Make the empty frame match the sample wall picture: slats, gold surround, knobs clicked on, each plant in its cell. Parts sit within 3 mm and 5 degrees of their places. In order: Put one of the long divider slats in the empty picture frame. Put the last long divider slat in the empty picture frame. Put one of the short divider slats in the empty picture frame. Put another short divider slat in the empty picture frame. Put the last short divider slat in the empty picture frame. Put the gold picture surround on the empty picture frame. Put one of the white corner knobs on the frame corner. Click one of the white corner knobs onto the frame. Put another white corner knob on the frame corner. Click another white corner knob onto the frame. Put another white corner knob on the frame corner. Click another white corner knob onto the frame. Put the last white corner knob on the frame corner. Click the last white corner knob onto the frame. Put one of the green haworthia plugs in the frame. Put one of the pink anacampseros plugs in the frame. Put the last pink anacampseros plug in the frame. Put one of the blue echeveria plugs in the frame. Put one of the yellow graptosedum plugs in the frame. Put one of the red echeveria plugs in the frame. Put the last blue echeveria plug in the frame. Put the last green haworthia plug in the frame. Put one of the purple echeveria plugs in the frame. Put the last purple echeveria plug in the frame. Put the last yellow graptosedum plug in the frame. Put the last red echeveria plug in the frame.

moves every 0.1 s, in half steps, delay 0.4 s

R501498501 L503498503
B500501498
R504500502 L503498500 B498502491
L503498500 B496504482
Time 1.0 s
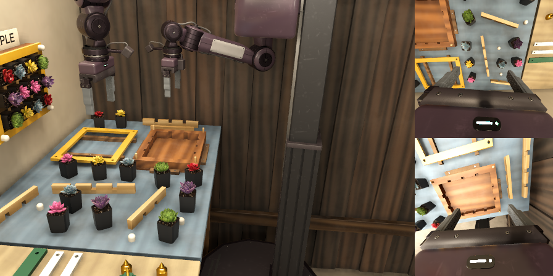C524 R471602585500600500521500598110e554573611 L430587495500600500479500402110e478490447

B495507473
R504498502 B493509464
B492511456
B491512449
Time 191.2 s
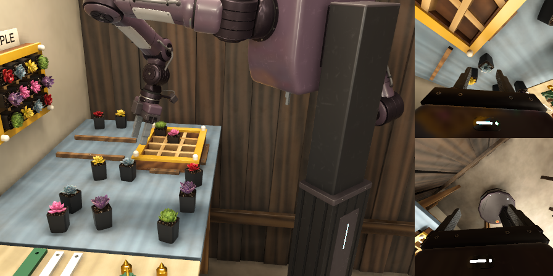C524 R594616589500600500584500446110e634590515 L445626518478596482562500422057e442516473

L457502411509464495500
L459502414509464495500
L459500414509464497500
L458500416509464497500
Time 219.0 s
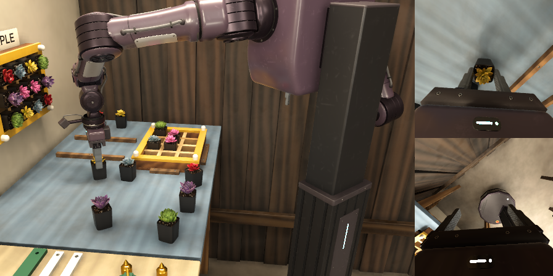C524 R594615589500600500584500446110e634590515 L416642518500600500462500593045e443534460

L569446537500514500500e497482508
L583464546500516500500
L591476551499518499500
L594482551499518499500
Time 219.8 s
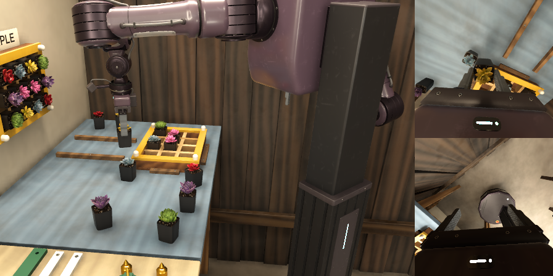C524 R594615589500600500584500446110e634590515 L444619533500600500480500598045e442528462

L594482551501518499500e508474578
Re497498500 L592486550500518500500e517474587
L588498546500518500500e522482590
L581514544500518500500
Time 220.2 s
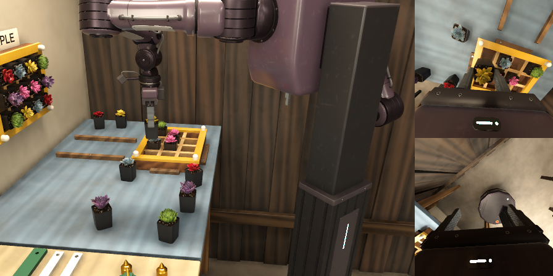C524 R594615589500600500584500446110e634590515 L462616543500600500492500600045e442522477

L562542532500512500500
L539558521501506499500
L518550507
L504530499
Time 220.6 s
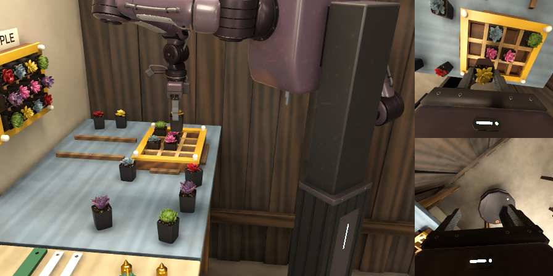C524 R594615589500600500584500446110e634589514 L481616554499600499506501600045e446519496

L500512497
hold
hold
hold
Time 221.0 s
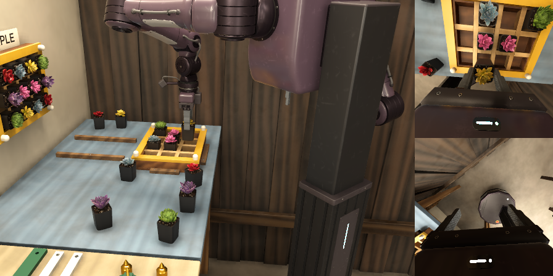C524 R594616589500600500584500446110e634589514 L487626557500600500509500600045e449525502

hold
L500498497
L499498496
hold
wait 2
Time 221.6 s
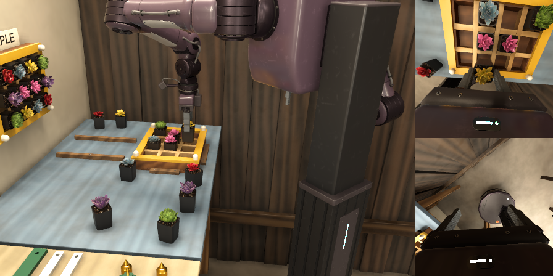C524 R594616589500600500584500446110e634589514 L487627557500600500509500600045e449526502

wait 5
L501502499
L501506499
L501516499
L501526499
L500534497
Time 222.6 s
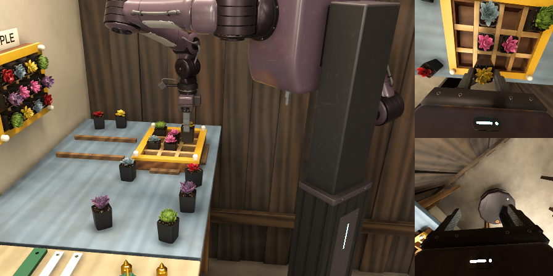C524 R594616589500600500584500446110e634589514 L486627557500600500509500600045e449526502

L500540497
L500544497
L503542497
L501530499
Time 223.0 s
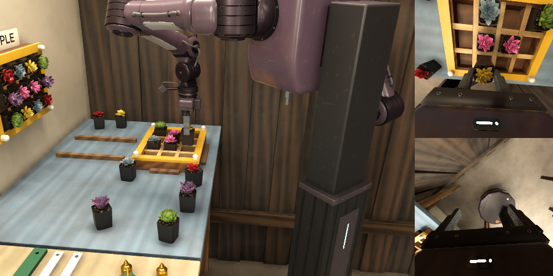C524 R594616589500600500584500446110e634589514 L486633557500600500509500600045e449529503

L501516499
hold
hold
hold
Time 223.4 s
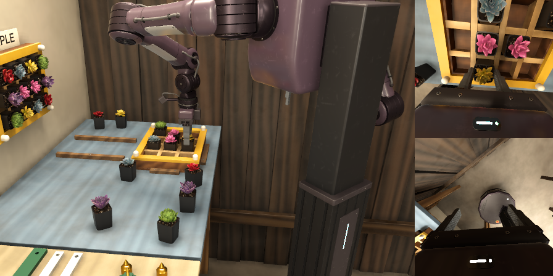C524 R594616589500600500584500446110e634589514 L486641557500600500509500600045e451534504

hold
L500500497500500500506
hold
hold
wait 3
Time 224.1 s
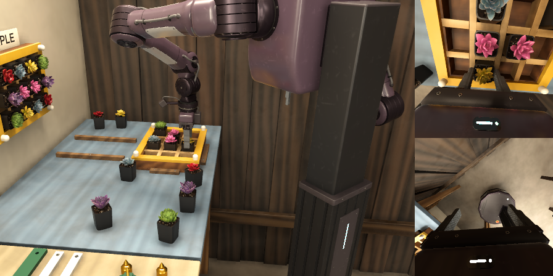C524 R594616589500600500584500446110e634589514 L486642557500600500509500600048e451534504

L501494499
L501482499e500484506
L500460500
L500432497
L495426489500494500506
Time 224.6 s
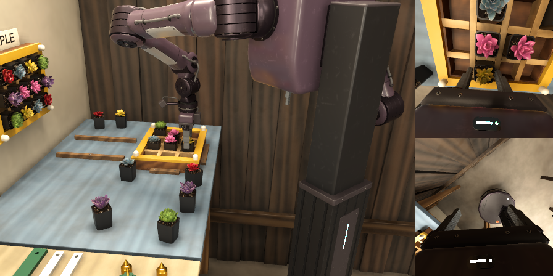C524 R594616589500600500584500446110e634589514 L486642557500600500508500600051e451534504

L485442476500484500500
L475466466500474500500
L468490458500468500500
L466504455500464500500
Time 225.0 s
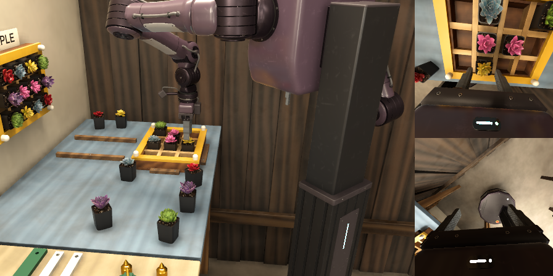C524 R594616589500600500584500446110e634590514 L486630556500600500507500600051e449527501

L464508451500462500500
L466508453500464500500
L470508454500466500500
L477504464499474501500
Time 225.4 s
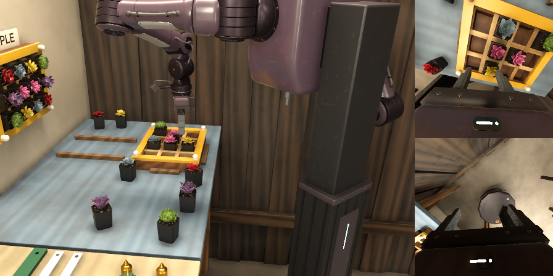C524 R594616589500600500584500446110e634590515 L478626546500600500480499598057e444526490

L485502478499484501500
L493502490500492500500e499494493
L499500496
hold
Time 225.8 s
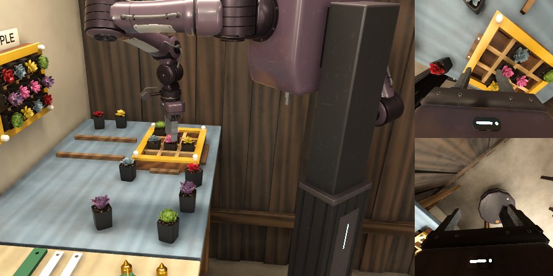C524 R594615589500600500584500446110e634590515 L472628537500600500458500591057e442527479

hold
hold
hold
hold
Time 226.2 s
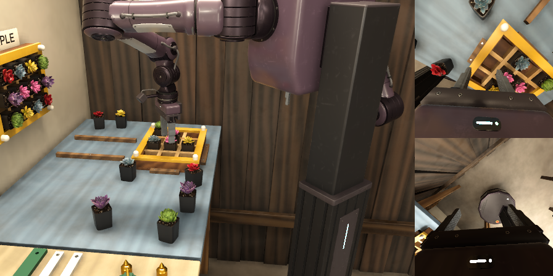C524 R594615589500600500584500446110e634590515 L471628537500600500456500590057e442526477

L503500500
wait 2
L501498499
hold
B497497505
B489489518
B478477535
B469467549
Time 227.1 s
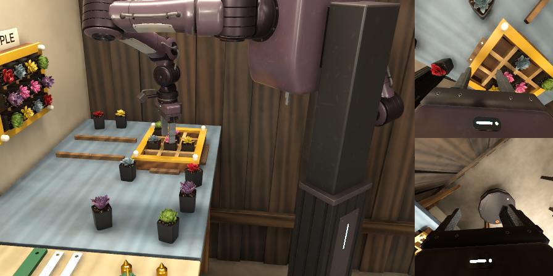C524 R594615589500600500584500446110e634590515 L471628537500600500456500590057e442526478

B465463556
B466464555
B472470546
B481480531
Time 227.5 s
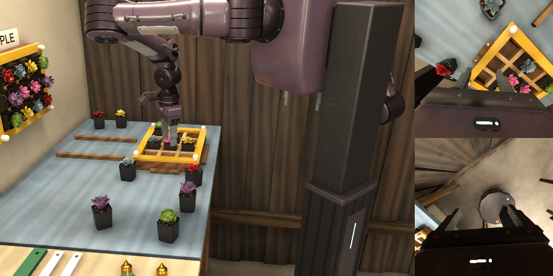C524 R594615589501600500588499452110e643590518 L476629528500600500449500586057e456526463

B493492513
hold
hold
hold
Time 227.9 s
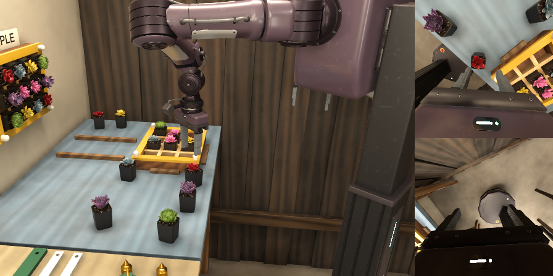C524 R602615590499600501594501467110e656590527 L495628510499600500436499577057e479526445

hold
hold
hold
hold
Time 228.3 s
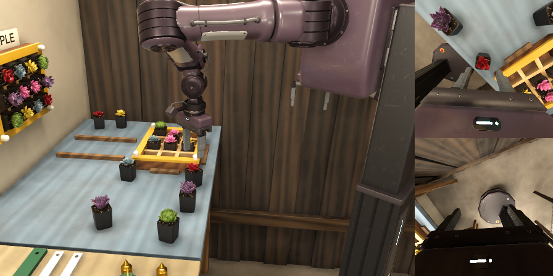C524 R599616590501600500594500467110e656590527 L492629510500600500436500577057e479526445

hold
hold
L501510499500502500500
L503526497
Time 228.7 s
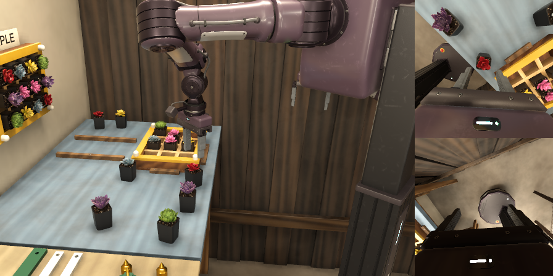C524 R600615590500600501594500467110e656590527 L494628509499600500436500577057e479526445

L504552499500504500500
L503572497500504500500
L501560499
L501536499
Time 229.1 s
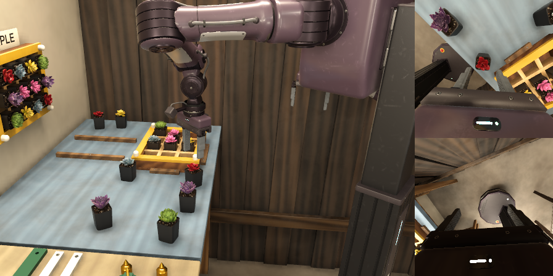C524 R600615590500600501594500467110e656590527 L493631509500600500437500577057e479527446

L503514500
hold
L501498499
L501498499500502500497
